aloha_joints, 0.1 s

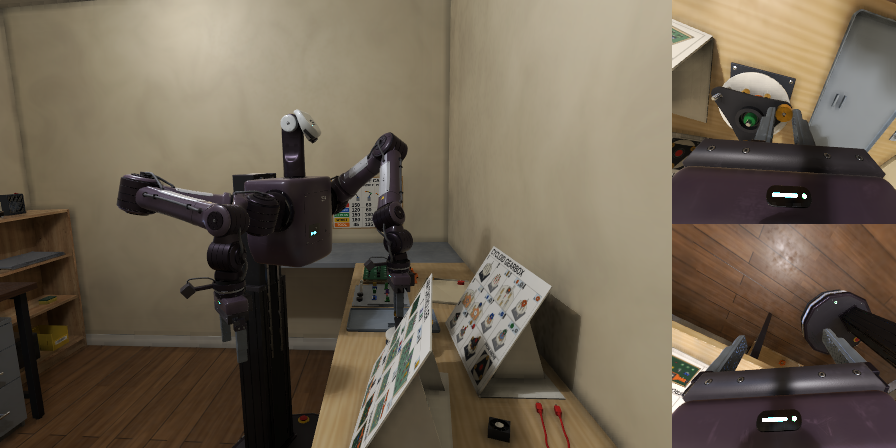R joints 70 137 -78 138 -78 8 -143, 162 -465 145, 0 0 -100, -84 55 0, 110. L joints 128 -5 -134 105 -36 25 -133, 406 -23 105, 0 0 -100, -48 88 0, 24. Torso joints 689. Base. Camera 753 -1120 545, -44 88 -15, 90 44 -3
[2.229, -0.087, -2.335, 1.841, -0.632, 0.444, -2.329, 0.22, 1.229, 2.388, -1.356, 2.416, -1.367, 0.147, -2.492, 1.00, 0.689, 0.000, 0.000, 0.000]

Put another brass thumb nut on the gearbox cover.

[2.261, -0.120, -2.373, 1.848, -0.566, 0.448, -2.582, 0.35, 1.229, 2.388, -1.354, 2.416, -1.368, 0.148, -2.492, 1.00, 0.689, 0.000, 0.000, 0.000]
